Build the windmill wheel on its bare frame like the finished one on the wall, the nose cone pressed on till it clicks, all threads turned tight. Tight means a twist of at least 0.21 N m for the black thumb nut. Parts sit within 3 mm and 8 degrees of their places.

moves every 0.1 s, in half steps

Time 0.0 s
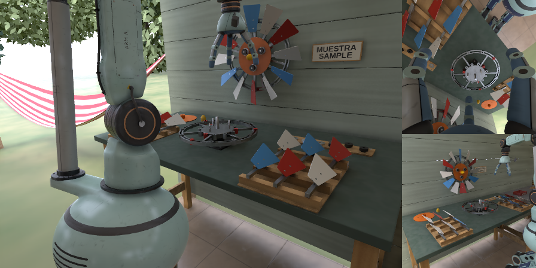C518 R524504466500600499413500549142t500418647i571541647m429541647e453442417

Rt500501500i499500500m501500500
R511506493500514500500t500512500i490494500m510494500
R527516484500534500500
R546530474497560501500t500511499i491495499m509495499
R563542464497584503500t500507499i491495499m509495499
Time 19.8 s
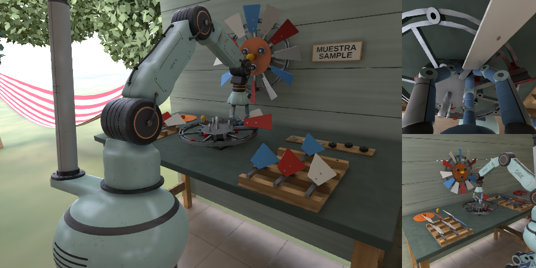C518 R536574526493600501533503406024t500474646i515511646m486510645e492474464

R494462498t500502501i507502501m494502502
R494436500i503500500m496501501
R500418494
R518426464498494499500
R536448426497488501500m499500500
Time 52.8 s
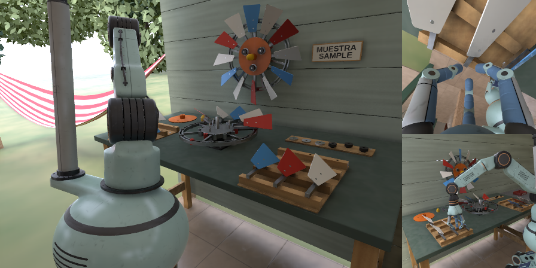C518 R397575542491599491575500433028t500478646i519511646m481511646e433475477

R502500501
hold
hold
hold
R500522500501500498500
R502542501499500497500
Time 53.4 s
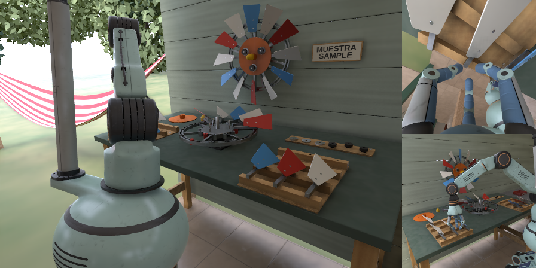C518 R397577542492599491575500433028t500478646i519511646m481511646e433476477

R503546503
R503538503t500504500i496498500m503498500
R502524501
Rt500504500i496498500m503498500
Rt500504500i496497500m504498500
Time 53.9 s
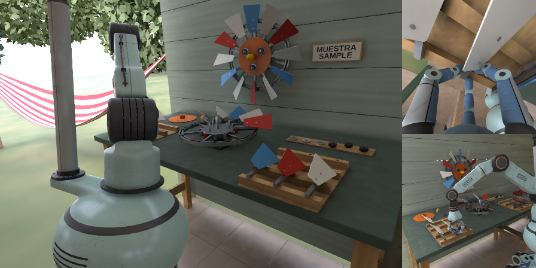C518 R397585543492599491575499433023t500481646i517510647m483510646e432480480

Rt500505500i496497500
Rt500499500i496497500m504498500
Rt500499500i495497500m504498500
Ri495497499m504497500
R500504500i495497500m504497500
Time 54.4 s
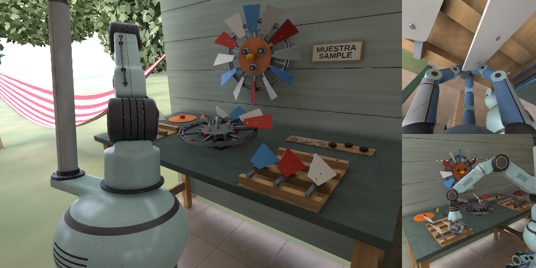C518 R397585543492599491575500433014t500481647i511507647m488507647e432480480

Ri499499500m504497500
Rm505497500
Rm505496499
Rm506496499
Rt500507497i491494495m509494494
R500502500t500519490i477486483m523486482
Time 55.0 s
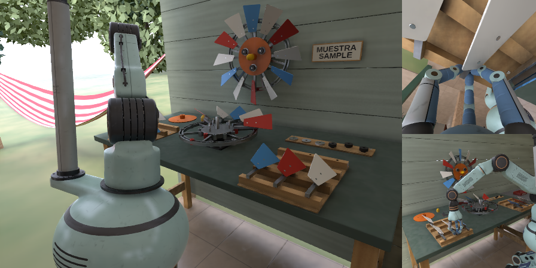C518 R397585543492599491575499433012t500480647i510507647m492506648e432480480

R502490501t500529482i467480470m532480468
R502474501t500532479i466480466m533479466
R500464500t500531480i467480467
R498458499t500530481
R500442500
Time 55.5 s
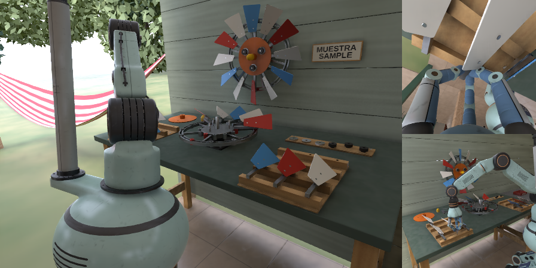C518 R397578543492599491575499433004t500483645i505505645m495505645e433477478

R500432500
R500436500
R500452500
R500476500
hold
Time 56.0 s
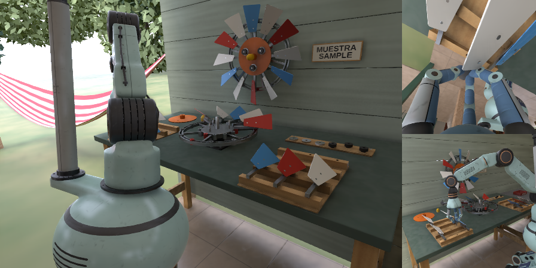C518 R397564543492599491575499433004t500483645i505505645m495505645e434472474

hold
R500500500
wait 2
R503474499500488500500
R511450500502472501500
R544444497504458500500
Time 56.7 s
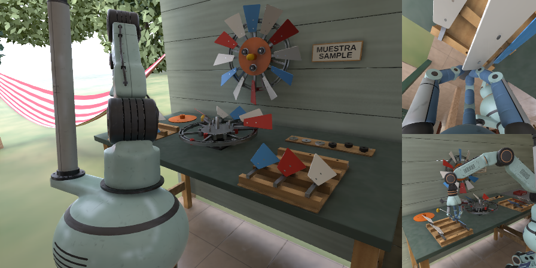C518 R398559543493599490581500441004t500483645i505505645m495505645e435471473

R581452496504446500500
R609472494504444500500
R626490494504446500500
R631498493502446501500
R633500492502446501500
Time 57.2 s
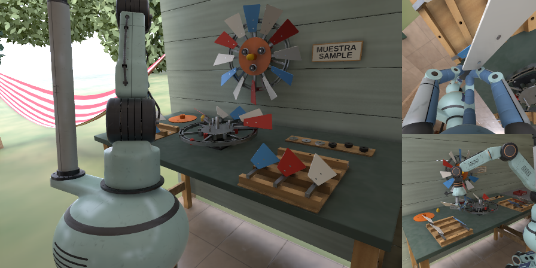C518 R427552541497600491599502487004t500483645i505505645m496505645e447463466

R633502492501446498500
R632500494501446496500
R632500494501446498500
R632500494501446498500
R631500491501446498500
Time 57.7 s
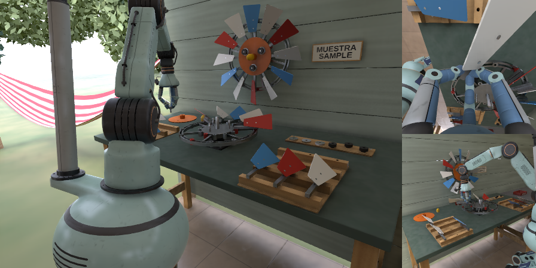C518 R464552539501600492593502537004t500483645i505505645m496505645e460461463

R631502491501446498500
R629506492499448497500
R619514495499452497500
R580544498499466497500
R537570499501484498500
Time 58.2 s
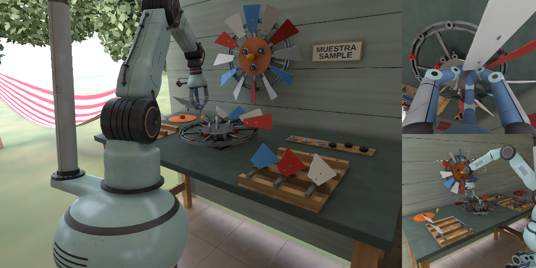C518 R494555537505600493570502571004t500483645i505505645m495505645e470464464

R509570499500494500500
R502552501
R500528500
hold
R498500499
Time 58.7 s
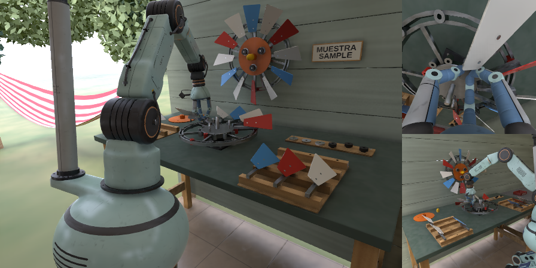C518 R496568537505600492567502574004t500483645i505505645m495505645e472467467

hold
hold
R499508502
R499518502502500501500
R500520500
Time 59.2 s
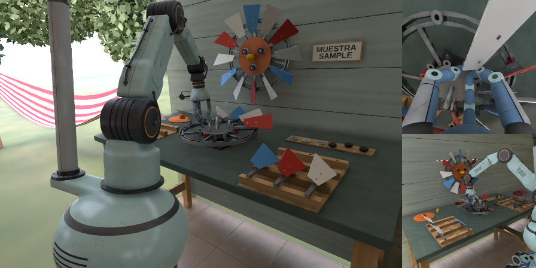C518 R496571537505600493567502574004t500483645i505505645m495505645e472468468

R501518498
R500520500
R500522500
R500514500
hold
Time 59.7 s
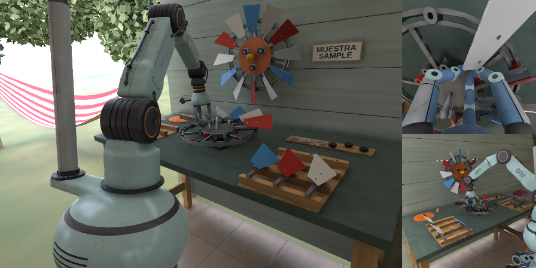C518 R496575537505600493567502574004t500483645i505505645m495505645e472469469

hold
Rt500523487i474484478m526483477
R500498500t500508497i490494494m510494494
Rt500499500i501500500m499500500
Rt500497500i502501500m498501500
Rt500496499i504502499m496502499
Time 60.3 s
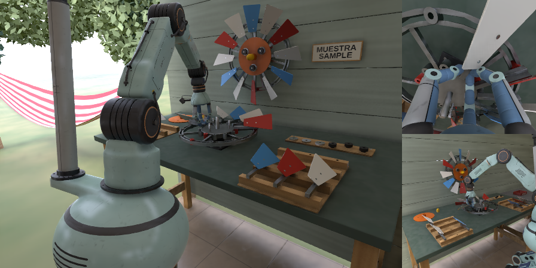C518 R496575537505600493567502574009t500480646i507506646m494506646e472469469

R500498500t500492500i510505500m489505500
R501482498t500492500i511505501m489505501
R503462497t500497501m490504502
R503436497t500504501i505502501m495502501
R495418496500504500500m497501500
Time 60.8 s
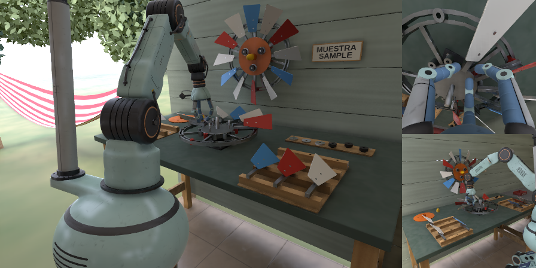C518 R497567537505600494567501574029t500474647i518511646m482511647e472466466

R458424493500524500500
R416448490500546500500
R385472489499562502500
R369490485499570502500
R367500485499572502500
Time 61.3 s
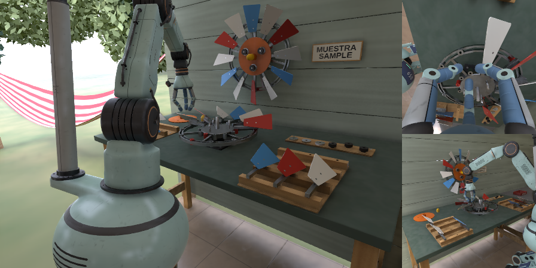C518 R473555534502600493592501539028t500478647i519511646m481511646e463459459

R364500486499574504500
R363500485497574503500
R366502487497574503500
R364500486497576503500
R364504486495574502500
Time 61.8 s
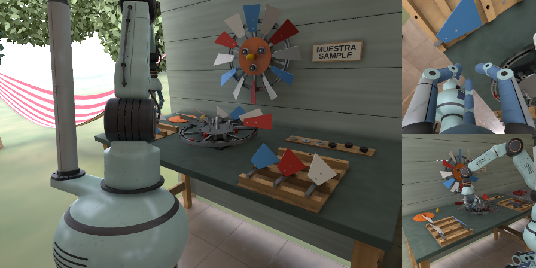C518 R436555530496600492596502470028t500478647i519511646m481511646e452456457

R377520486493566502500
R395540489495558502500
R434566493497538501500
R472582496499518502500
R494574500499506502500
